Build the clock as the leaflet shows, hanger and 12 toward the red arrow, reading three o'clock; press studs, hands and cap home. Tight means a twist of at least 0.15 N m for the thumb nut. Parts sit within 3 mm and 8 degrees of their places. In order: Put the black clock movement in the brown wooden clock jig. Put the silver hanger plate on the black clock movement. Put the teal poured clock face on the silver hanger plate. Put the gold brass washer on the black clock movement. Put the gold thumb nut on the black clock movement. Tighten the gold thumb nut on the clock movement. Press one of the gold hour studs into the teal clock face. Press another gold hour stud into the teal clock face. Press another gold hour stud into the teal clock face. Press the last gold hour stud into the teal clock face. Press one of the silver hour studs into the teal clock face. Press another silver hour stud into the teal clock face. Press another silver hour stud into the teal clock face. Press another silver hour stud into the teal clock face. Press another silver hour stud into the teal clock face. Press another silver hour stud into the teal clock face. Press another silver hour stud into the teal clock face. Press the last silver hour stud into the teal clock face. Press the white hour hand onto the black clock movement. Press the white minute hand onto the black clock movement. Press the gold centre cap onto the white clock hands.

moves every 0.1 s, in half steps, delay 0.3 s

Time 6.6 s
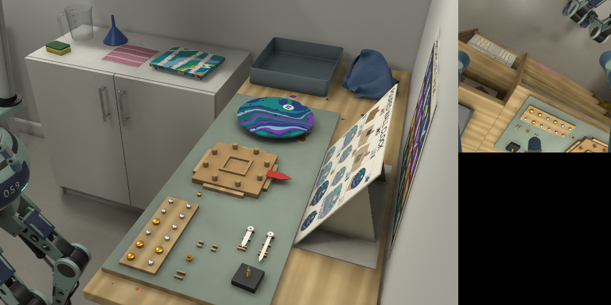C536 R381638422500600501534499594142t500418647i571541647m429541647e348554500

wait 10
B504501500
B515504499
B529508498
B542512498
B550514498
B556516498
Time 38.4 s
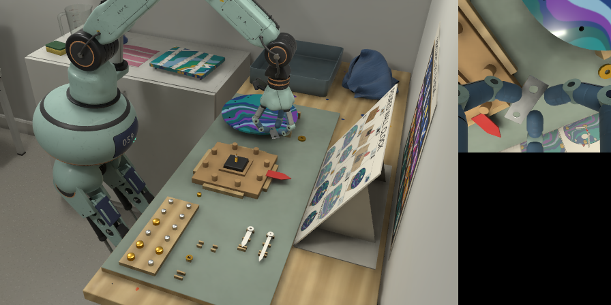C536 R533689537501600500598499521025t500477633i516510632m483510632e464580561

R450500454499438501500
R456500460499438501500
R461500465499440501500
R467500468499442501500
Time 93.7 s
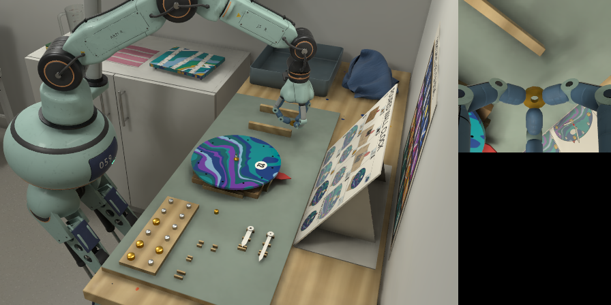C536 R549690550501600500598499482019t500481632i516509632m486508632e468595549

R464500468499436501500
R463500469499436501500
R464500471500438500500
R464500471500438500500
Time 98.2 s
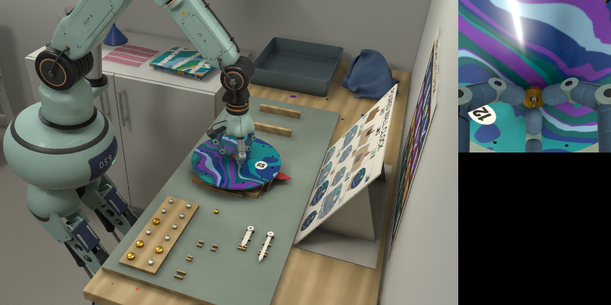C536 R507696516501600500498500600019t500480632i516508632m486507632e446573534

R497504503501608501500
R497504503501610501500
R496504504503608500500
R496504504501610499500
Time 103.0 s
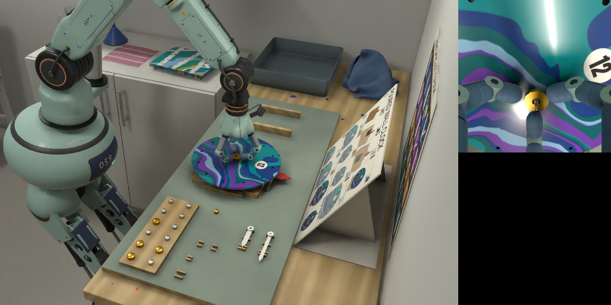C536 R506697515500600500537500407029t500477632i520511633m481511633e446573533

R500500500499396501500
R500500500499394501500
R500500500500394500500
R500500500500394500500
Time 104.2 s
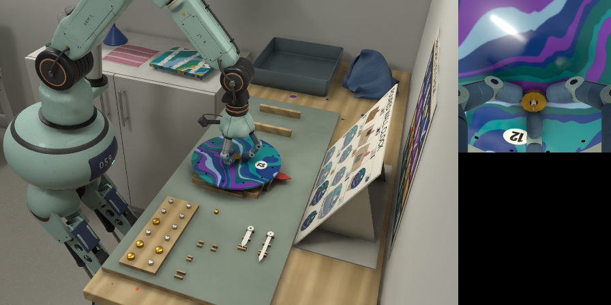C536 R506697516500600500534500594029t500477632i520511633m481511633e446573533

R500500500500392500500
R500500500497394500500
R500500500497402500500
R500500500500440500500
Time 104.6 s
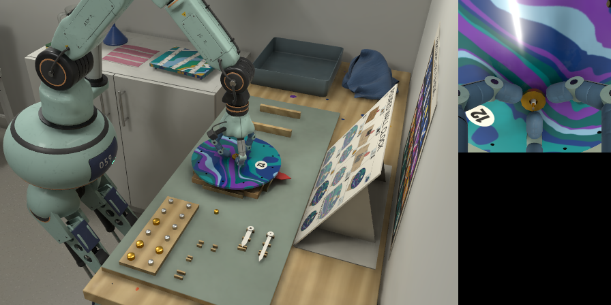C536 R506697516500600500466500594029t500477632i520511633m481511633e446573533

R500500500500478500500
hold
Rt500505500i495498500m504498500
hold
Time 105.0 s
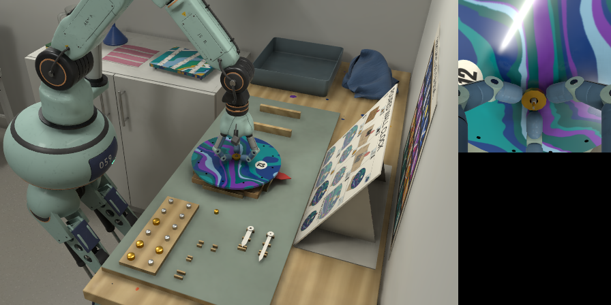C536 R506697516500600500415500552029t500477632i520511633m481511633e446573533

Ri495498500m505498500
Rt500499500i498499500m505497500
Ri500500499
Rt500501499i497498498m502499498
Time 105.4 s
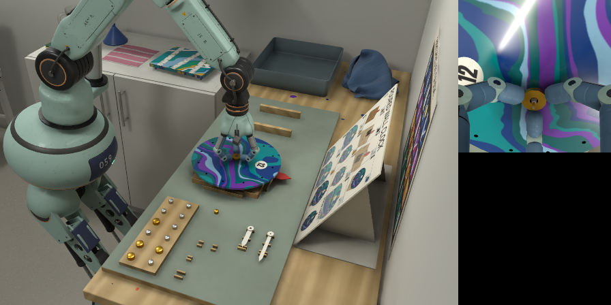C536 R506697516500600500414500552022t500481632i516510633m483510633e446573533

Rt500504498i494496496m503498496
Rm503499497
R500500500500508500500i495496497m503498498
R500500500500546500500i495496497
R500500500503586500500t500504498i494496497
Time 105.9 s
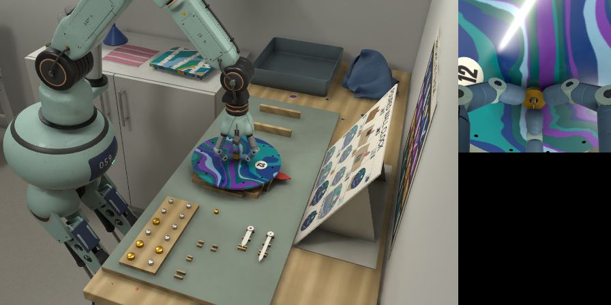C536 R506697516500600500414500552020t500481632i515509633m486508632e446573534

R500500500503604500500m504497498
R500502500500608500500t500505498i493495496m505497497
R500502500500608500500t500506497i493495495m506496496
R499502501503608500500
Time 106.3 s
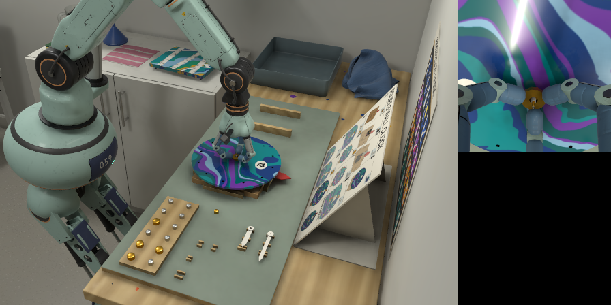C536 R506697516500600500444500583019t500481632i515509633m486508632e446573533

R497502500503608500500
R497502500501610501500
R497500500500610500500
R497500500500608500500
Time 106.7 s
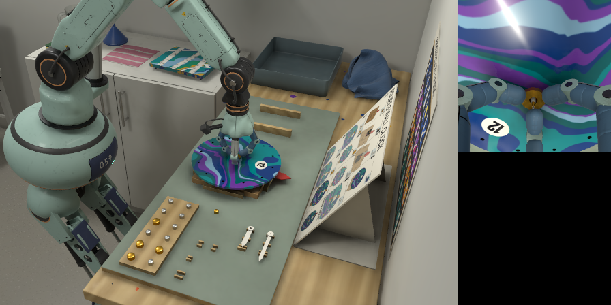C536 R507697516501600500532500595019t500481632i515509633m485508632e446573533

R497502500503608500500
R497502503503608500500
R497500503503608500500
R497500503500608500500t500505498i494493495
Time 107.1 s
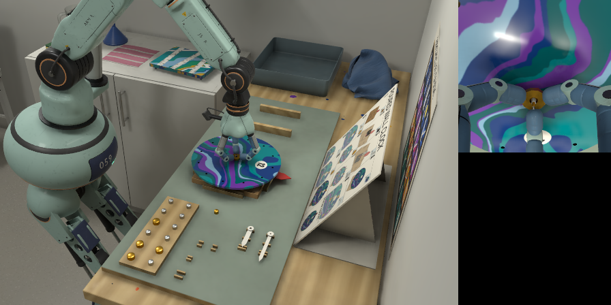C536 R507697515500600500592500540019t500481632i515510633m485509632e446574533

R497500503500610500500
R497500503503610500500
R497502503503610500500
R499502504500608500500
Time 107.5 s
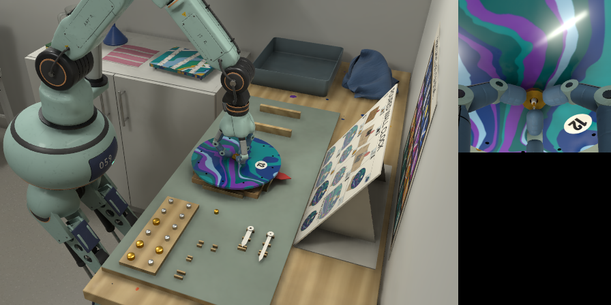C536 R507697515500600499592499460019t500482632i515510633m485509632e446573533

R499500504500608500500
R500500503501608499500
R500502503501610499500
R500500503501610499500
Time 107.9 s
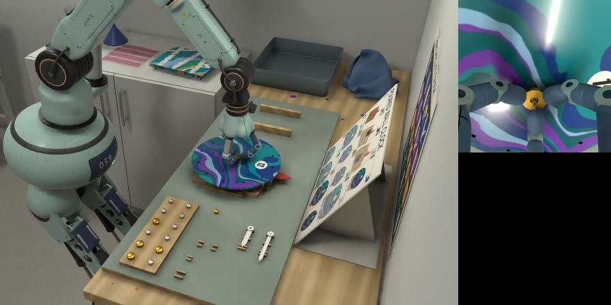C536 R506697515500600500534500406019t500482632i515510633m486510632e446573533

R500500503503610500500i493493494m505494496
R500500503503608500500
R501500501500608500500
R501500501500608500500
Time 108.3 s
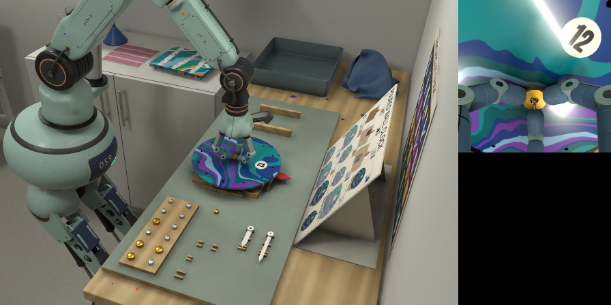C536 R506697515500600500453501412019t500482632i515509633m486509632e446573533

R501500501500608500500
R501500501500602500500
R501500501500564500500
hold
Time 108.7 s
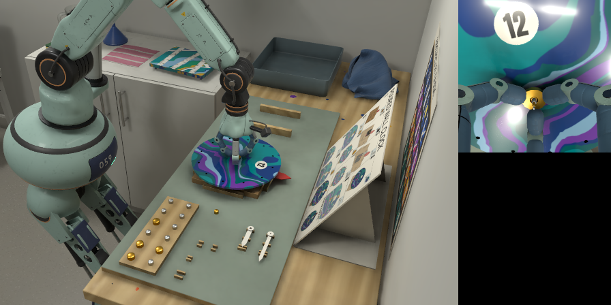C536 R506697515500600500407500464019t500482632i515509633m486509632e446573533

R501500501500504500500
hold
hold
Rt500504498i494495496m503496498
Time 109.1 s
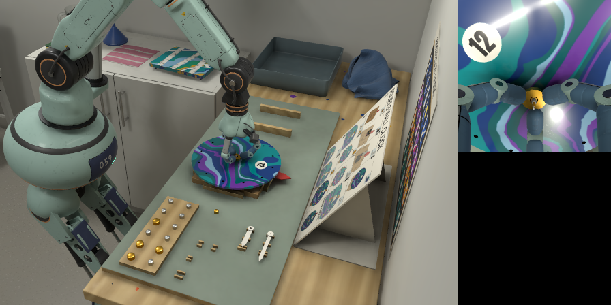C536 R506697516500600500400500502019t500482632i515509633m486509632e446573533

Rt500501499i498498499m501498499
Rt500499500i501501500m499501500
Rt500496500i503502500m497502500
Rt500495500i504502500m496502500
Rt500497500
hold
Rm498501500
R499500499500496500500
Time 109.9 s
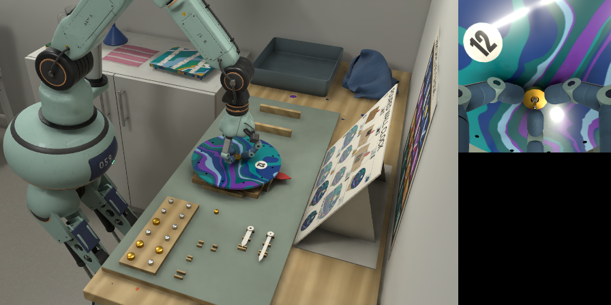C536 R506697516500600500400500502025t500478632i518511633m484510632e446573534

R500502500500484500500i500500499
R500502500500466500500
R500502500500436500500
R500500500500408500500
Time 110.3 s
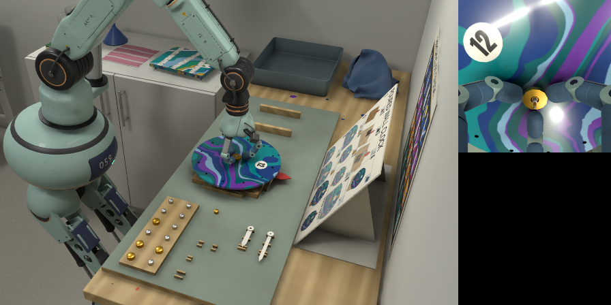C536 R506697516500600500400500499029t500477632i519511633m481511632e446574533

R500500500500396500500
R500500500499394499500
R500500500497396500500
R500500500499396501500
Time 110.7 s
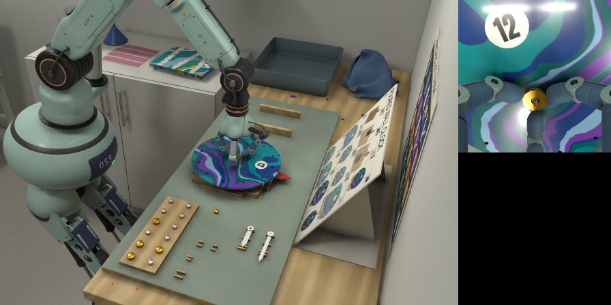C536 R506697516500600500415500448029t500477632i519511632m481512632e446574533

R500500500500392500500
R500500500500394500500
R500500500499394501500
R500500500497394500500
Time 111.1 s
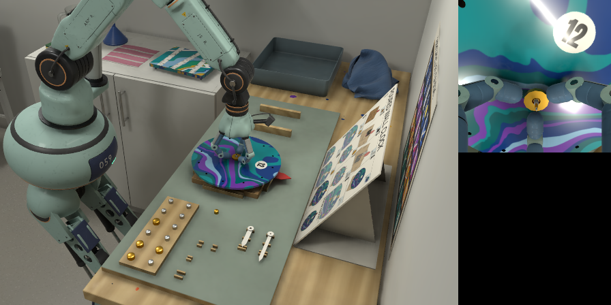C536 R506697516500600500469500405029t500477632i519511632m481512632e446574533

R500500500499394499500
R500500500500392500500
R501500499499394501500
R501500499499396501500
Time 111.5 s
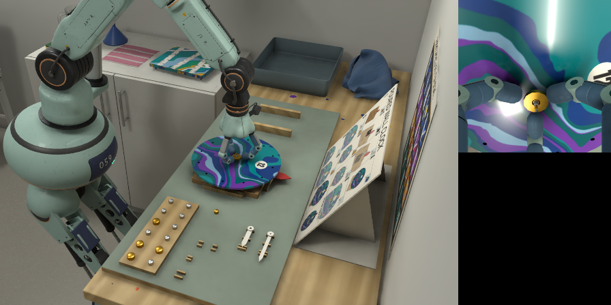C536 R506697516500600500555499416029t500477632i519511632m481512632e446573533

R500500500500396500500
R500500500500392500500
R500500500499392501500
R500500500497394500500
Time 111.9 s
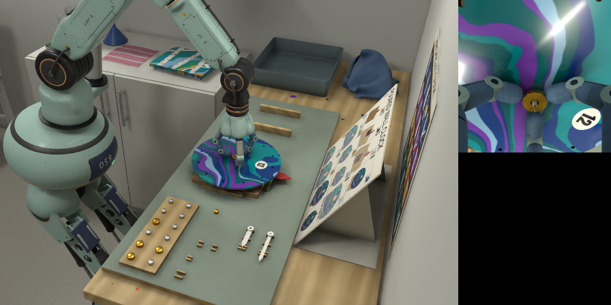C536 R506697516500600500596500471029t500477632i519511632m481512632e446574533

R499500501499396499500
R499500501500394500500
R500500500499392501500
R501500499497394500500
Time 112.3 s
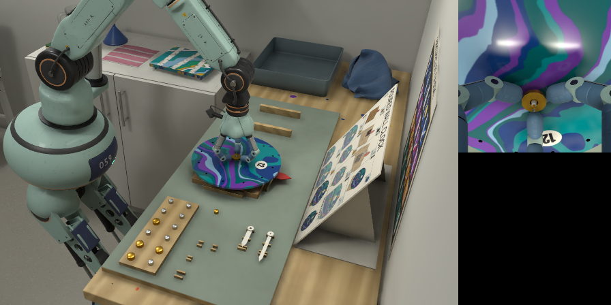C536 R506697516501600500582500558029t500477632i519511632m481512632e446574533

R500500500499396499500
R500500500500394500500
R500500500499394501500
R500500500497392500500
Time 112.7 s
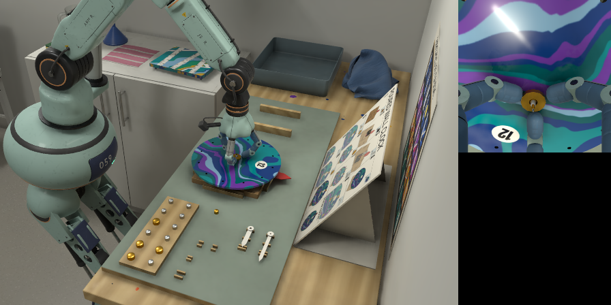C536 R506697516500600500525500597029t500477632i519511632m481512632e446574533

R500500500499394499500
R500500500500402500500
R500500500499438501500
hold
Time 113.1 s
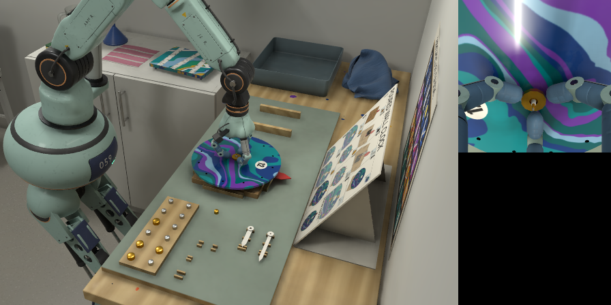C536 R506697516501600500439500579029t500477632i519511632m481512632e446574533

hold
R500500500500500500500t500505500i496498500m504497500
hold
Rt500505500i496498500
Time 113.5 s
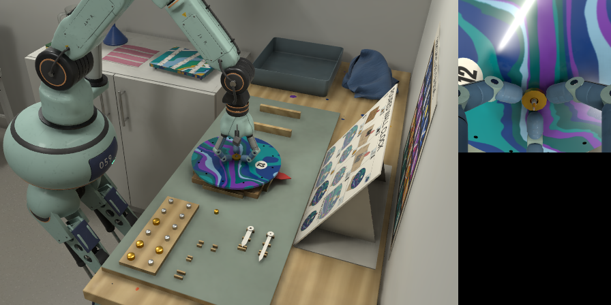C536 R506697516500600500414500552029t500477632i519511632m481512632e447574533

Rt500499500i501500500m504498500
Ri501500500m504498500
Rm502499501
Rt500503499i496498498m501499499
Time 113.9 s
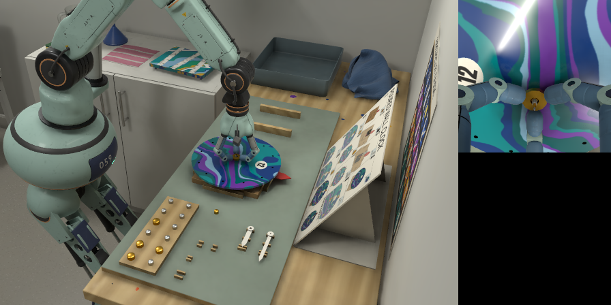C536 R506697516500600500414500552022t500481633i517510633m484509632e447574533

Rt500504498i494497497m503498497
R499500499500508500500t500503499i495498498m502499498
R500500500501546499500t500503499i496497498m503498498
R500500500501586499500
R500502500501604501500i496498498
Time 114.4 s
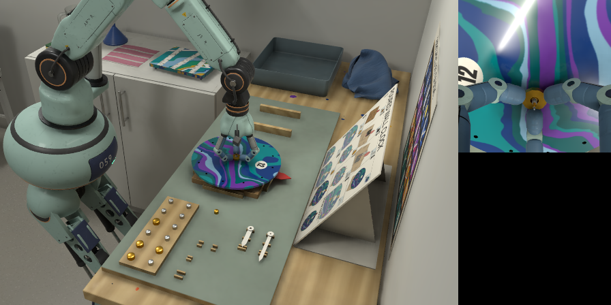C536 R506697516500600500416500554020t500481632i516509632m486508632e446574533

R500502500501608501500t500503498m503497497
R500502500500610500500
R499502501501608499500m504497497
R499500501503608500500t500504498i495498498m505497497
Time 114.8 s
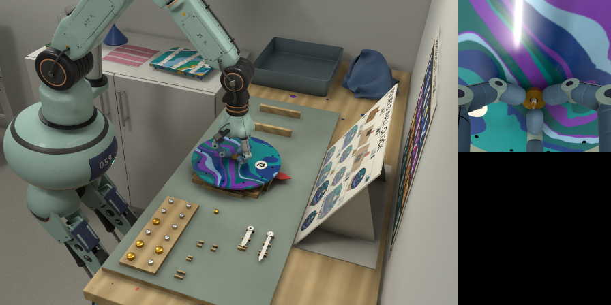C536 R506697516500600500462500593020t500481632i516509632m486509632e446574533

R499500499503610500500i495498497m506497496
R497502500500610500500t500505498i494497497m507496496
R499502501500610500500
R499500501503608500500
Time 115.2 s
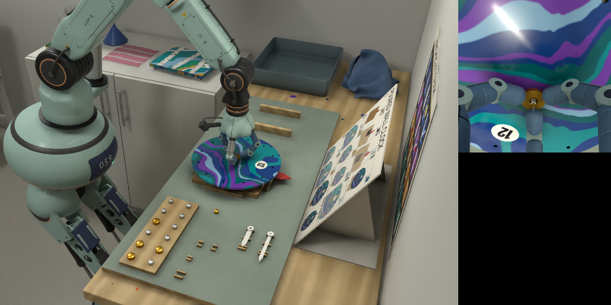C536 R507697516500600500542500591019t500481632i515509632m485508632e446574533

R499500501503608500500
R499502501501610501500
R499502501500608500500
R499502501501608499500
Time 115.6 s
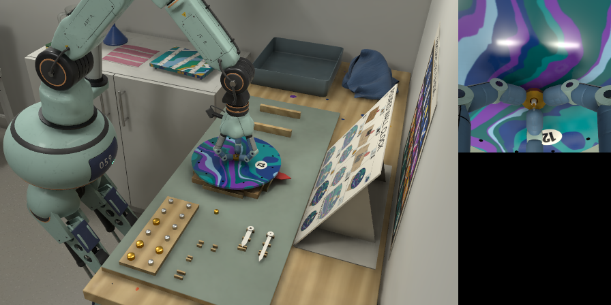C536 R507697515500600500595499530019t500482632i515510632m485509633e446574533

R499502501501610499500
R499502501503610500500
R500502503503610500500
R500500503500610500500
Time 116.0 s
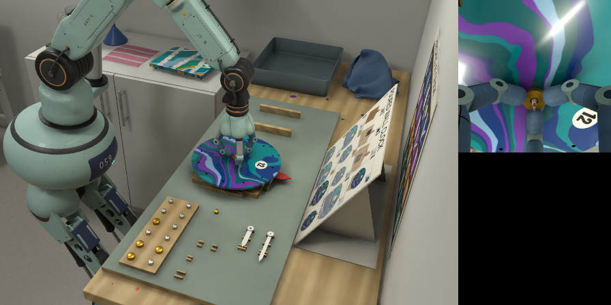C536 R506697515501600500582499442019t500482632i515510632m485509633e446574533

R500500503500608500500
R500502503501610499500
R500502503501608499500
R500500503503608500500
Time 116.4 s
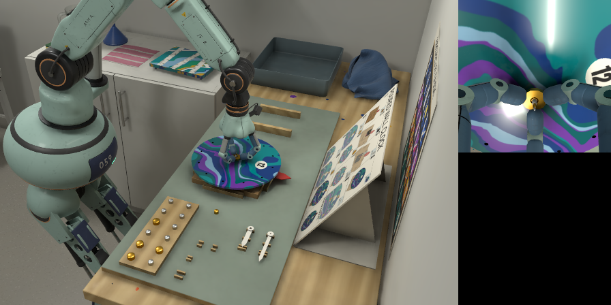C536 R506697515500600500513500401019t500482632i515510633m485509633e446574533

R500500503503608500500
R501500501500610500500t500504497i493497496m507494495
R501500501500608500500
R501500501501610499500
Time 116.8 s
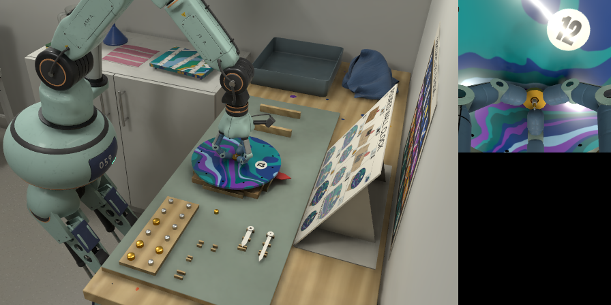C536 R506697515500600500436501423019t500482632i516509633m486509633e446574533

R501500501501604499500
R501500501500562500500
R501500501500522500500
hold
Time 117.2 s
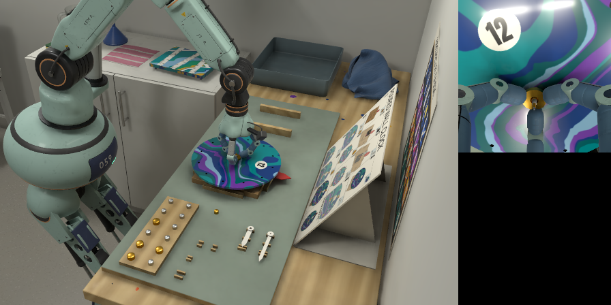C536 R506697516501600500400501492019t500482632i516509633m486509633e446573533

hold
Rt500502498i497499498m503497497
Rt500501500i499500500m501500500
Rt500498500i502501500m498501500
Rt500495500i504502500m496502500
hold
Rt500497500
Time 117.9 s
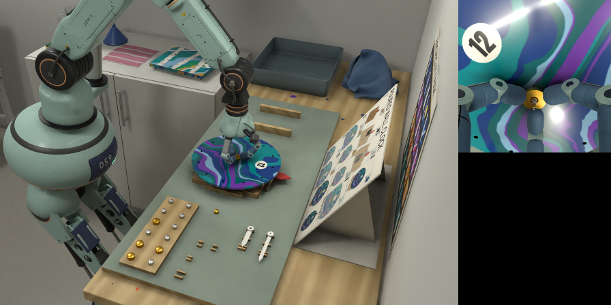C536 R506697516501600500400501502019t500482632i516509632m486509633e446573533

Rm497501500
hold
R499502499500492500500
R500502500500478500500
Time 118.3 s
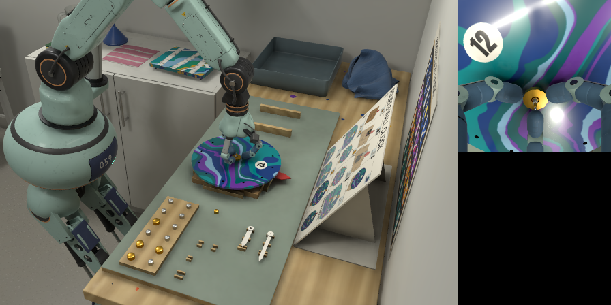C536 R506697516501600500400501502028t500477632i520511633m482511633e446573533

R500502500500452500500
R500500500499420501500
R500500500499400501500
R500500500500394500500
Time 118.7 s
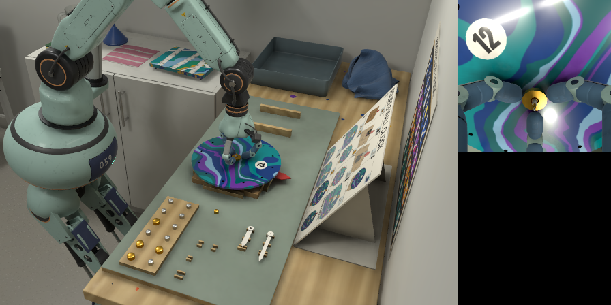C536 R506697516501600500401501483030t500477632i520511633m480512633e446574533

R500500500500392500500
R500500500499394499500
R500500500499394499500
R500500500499396501500
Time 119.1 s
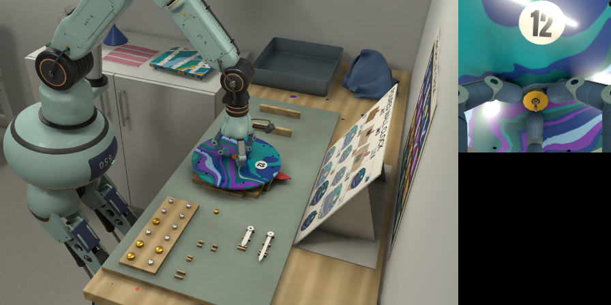C536 R506697516500600500442500419030t500477632i520511633m480512633e447574533

R500500500499394501500
R500500500500392500500
R500500500500394500500
R500500500497394500500
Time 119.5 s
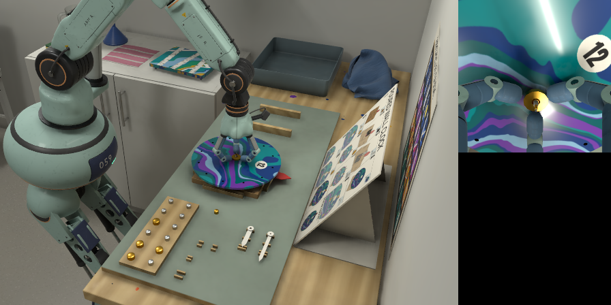C536 R506697516500600500508500400030t500477632i520511633m480512633e447574533

R500500500497392500500
R500500500500394500500
R500500500500394500500
R500500500499394501500
